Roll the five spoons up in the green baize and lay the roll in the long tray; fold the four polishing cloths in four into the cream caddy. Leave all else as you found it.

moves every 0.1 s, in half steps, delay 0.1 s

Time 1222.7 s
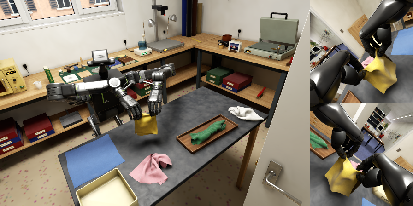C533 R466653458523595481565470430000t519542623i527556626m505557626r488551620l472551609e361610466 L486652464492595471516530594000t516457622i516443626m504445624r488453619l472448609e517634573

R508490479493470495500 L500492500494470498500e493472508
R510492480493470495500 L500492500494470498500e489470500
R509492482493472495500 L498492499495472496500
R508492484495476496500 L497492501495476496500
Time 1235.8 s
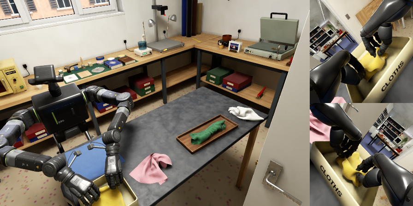C533 R419692368528596491585471456000t518542623i527556626m505556626r488551620l472551609e308643399 L436692381500596471483529594000t516457622i516443626m504445624r488453619l472448609e443649496

R491504512 L491502512504500501500
R495502507502500501500 L495500507
R498500506
L499498504
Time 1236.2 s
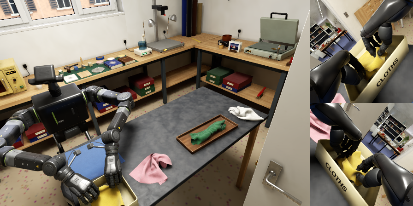C533 R418693370527596492585473455000t518542623i527556626m505556626r488551620l472551609e307643399 L435693383499596473483527595000t516457622i516443626m504445624r488453619l472448609e444649497

hold
hold
hold
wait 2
R498496499 L500498500
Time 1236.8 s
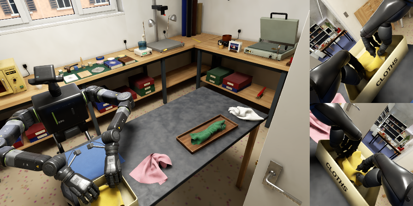C533 R418694370527596493585473455000t518542623i527556626m505556626r488551620l472551609e307643399 L435693383499596473483527595000t516457622i516443626m504445624r488453619l472448609e444649497

L501498498
hold
hold
R499498502
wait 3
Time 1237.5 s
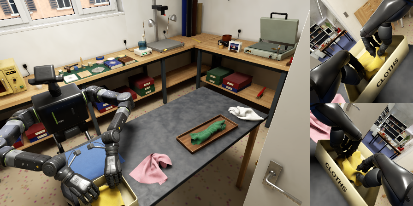C533 R418693370527596493585473455000t518542623i527556626m505556626r488551620l472551609e307644399 L435694383499596473483527595000t516457622i516443626m504445624r488453619l472448609e444649497

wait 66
R497498503 L499498504
R497500503501500503500 L499500504502500501500
R496504505503500503500 L498502506503500503500
R495506507505500504500 L495504507505500504500
R496506505505500504500e506500502 L497504507505500504500
R496502505505500504500 L498504506e497500492
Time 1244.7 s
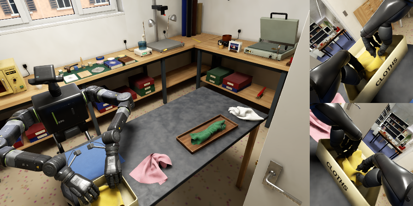C533 R417695371525597495586476454000t518542623i527556626m505556626r488551620l472551609e307644399 L434694383497597475483524595000t516457622i516443626m504445624r488453619l472448609e444650497

R497500503 L499502504504500501500e495496496
L499498502502500501500
hold
hold
